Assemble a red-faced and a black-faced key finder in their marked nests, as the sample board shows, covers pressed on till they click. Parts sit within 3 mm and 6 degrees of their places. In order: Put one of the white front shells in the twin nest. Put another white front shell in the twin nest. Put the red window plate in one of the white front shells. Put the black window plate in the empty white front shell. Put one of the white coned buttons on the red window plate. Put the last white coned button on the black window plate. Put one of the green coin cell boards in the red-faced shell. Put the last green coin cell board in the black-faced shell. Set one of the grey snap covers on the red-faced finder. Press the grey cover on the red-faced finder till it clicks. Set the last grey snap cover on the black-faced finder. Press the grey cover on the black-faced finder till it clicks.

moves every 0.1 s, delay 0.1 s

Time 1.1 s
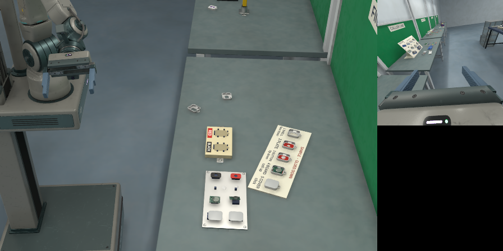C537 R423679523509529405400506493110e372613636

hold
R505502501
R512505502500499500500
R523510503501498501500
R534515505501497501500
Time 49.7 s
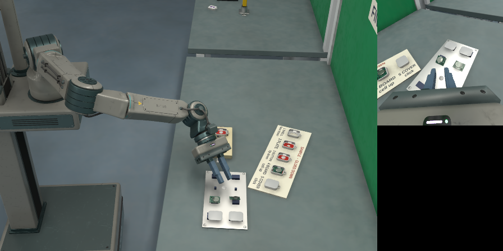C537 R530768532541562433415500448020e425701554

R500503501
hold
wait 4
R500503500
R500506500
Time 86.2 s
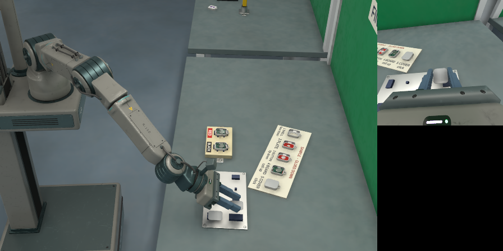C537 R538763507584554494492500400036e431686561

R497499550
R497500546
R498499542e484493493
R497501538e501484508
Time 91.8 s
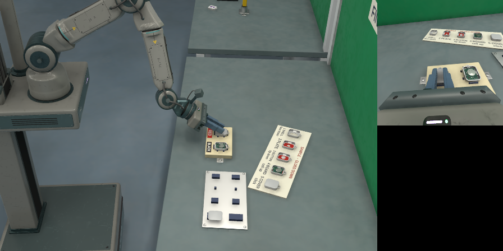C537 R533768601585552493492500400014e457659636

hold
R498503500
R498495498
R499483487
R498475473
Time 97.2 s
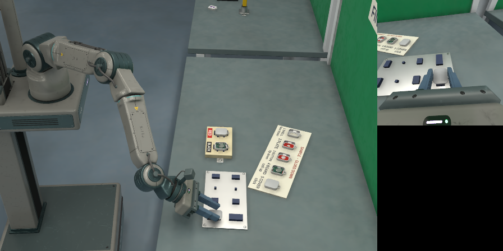C537 R523769503584554494493500400036e445689573

R503473528
R505481542
R505493551
R506500555
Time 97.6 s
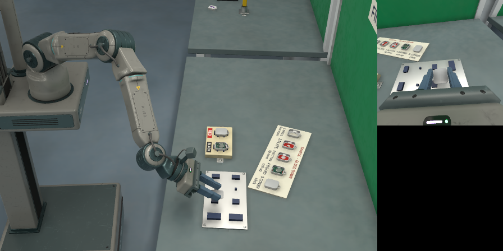C537 R525760516584554494493500400036e447676581

R506501556
R506501556
R506501555
R506501555
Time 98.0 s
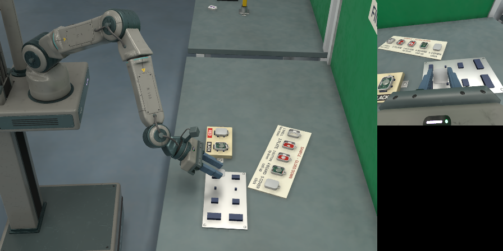C537 R527761540584554494493500400036e450665595

R505501555
R505501555
R506501555
R506503552
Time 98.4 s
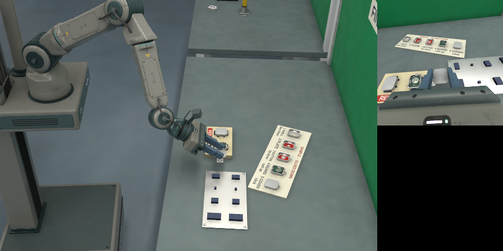C537 R530761564584554494493500400036e452659609

R505506546
R503510530
R501512515e505506506
R500508504
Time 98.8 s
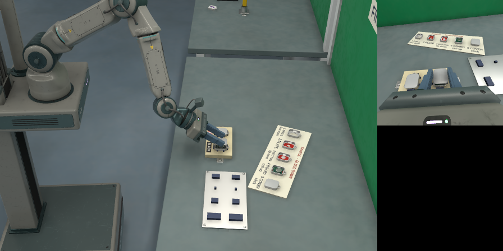C537 R532764580584554494493500400036e454657621

R500503501
hold
hold
hold
hold
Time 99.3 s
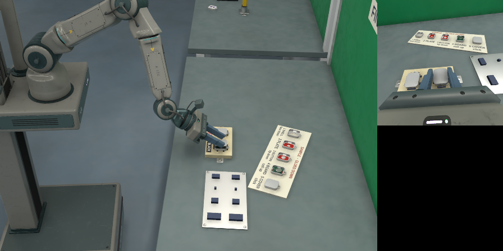C537 R532766581584554494493500400036e455658621

hold
R500502499
R500503499
R501504500
R501504500
R500504500
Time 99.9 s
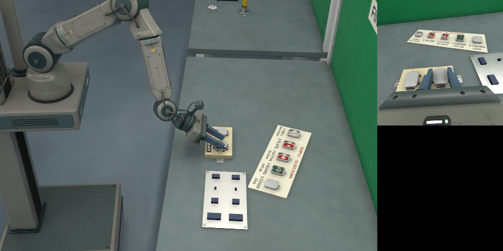C537 R532767581584554494493500400036e456659621

hold
R500501500
hold
hold
hold
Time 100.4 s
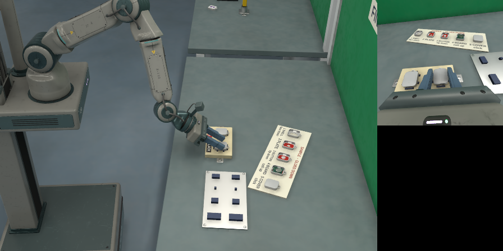C537 R532768581584554494493500400036e456660621

R500500500500500501510
R500500500500500501505
hold
hold
hold
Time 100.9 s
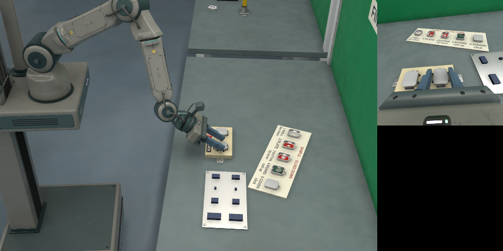C537 R532768581583555494493500400041e456660621

hold
R500497500
R500495500500501499473
R500496500
R500498500500500500500
hold
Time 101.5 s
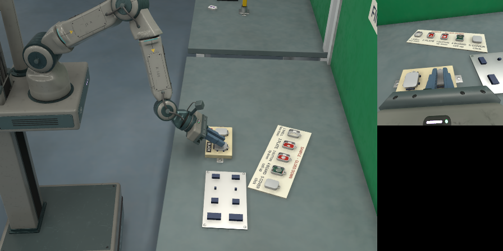C537 R532767581584554493492500400014e456659622

hold
hold
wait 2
R498502501
R497505501
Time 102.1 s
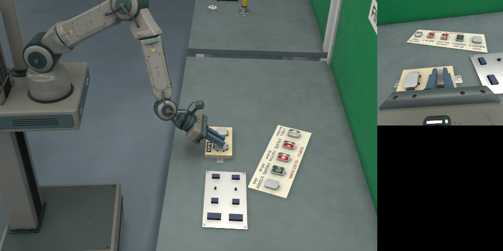C537 R532766581584554494492500400014e456659621

R498507501
R499507500
R499509500
R500512500
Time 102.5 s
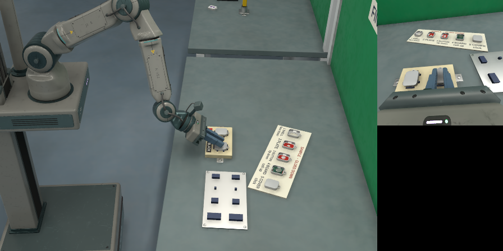C537 R531768581584553493492500400014e457661622

hold
hold
hold
R498505500
R498497501501500503540
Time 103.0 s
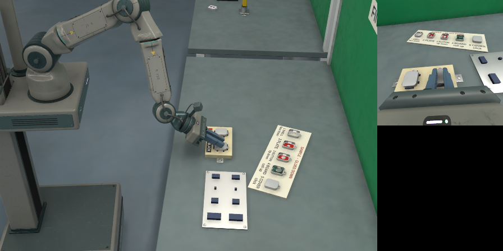C537 R532768581585552493492500400014e457661622

R498483501501500502540
R497466500500500501540
R490457501500500501540
R484455501500500500540
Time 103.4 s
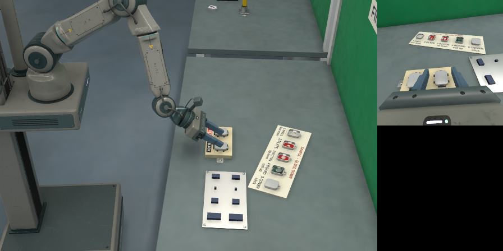C537 R530761581584554494492500400068e453654622

R480459501500500500516e469464500
R480466502
R485476501
R490486501
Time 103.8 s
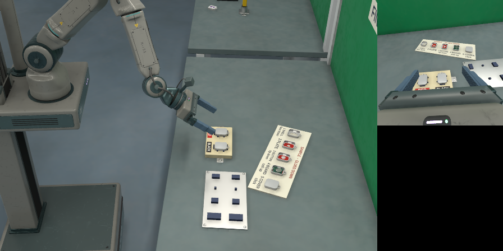C537 R523743582584554493492500400110e440639623

R495494500
R499498500
hold
hold
